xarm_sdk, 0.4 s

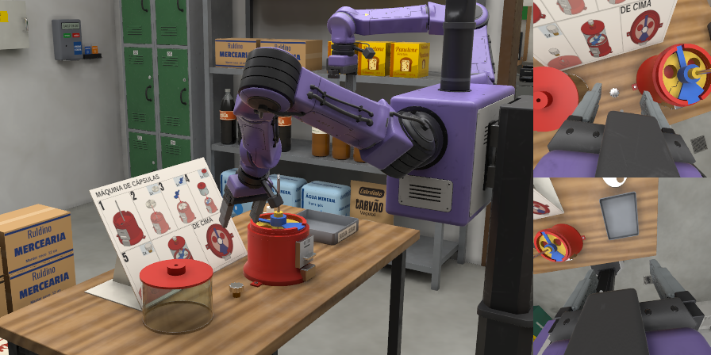R 463 -311 1183, 0 0 -100, 0 -100 0, 94. L 481 183 954, 43 -22 -87, -46 -89 -1, 71. Base. Camera -351 1366 1420, 52 -82 -25, -84 -54 0
right.set_servo_cartesian([462.9, -311.2, 1183.1, 179.9, 0.0, 0.0])
right.set_gripper_position(850)
left.set_servo_cartesian([480.8, 182.8, 954.3, -179.5, -29.0, -27.7])
left.set_gripper_position(638)
base.move(0.0, 0.0, 0.0)

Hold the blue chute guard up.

right.set_servo_cartesian([463.0, -311.5, 1182.9, 180.0, 0.0, 0.0])
left.set_servo_cartesian([460.4, 74.0, 963.4, -180.0, -32.4, -28.3])
